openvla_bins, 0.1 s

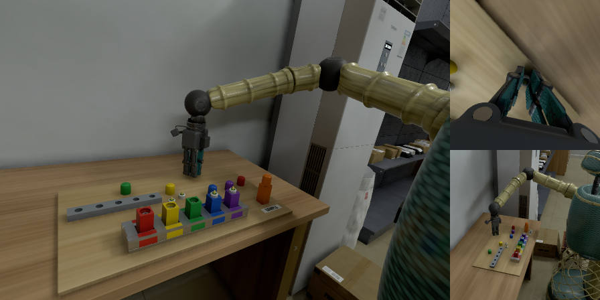R -114 70 795, -12 94 31, 42 -23 88, 15. Camera 355, 13 -94 -30

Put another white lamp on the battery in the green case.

128 128 128 128 128 128 17
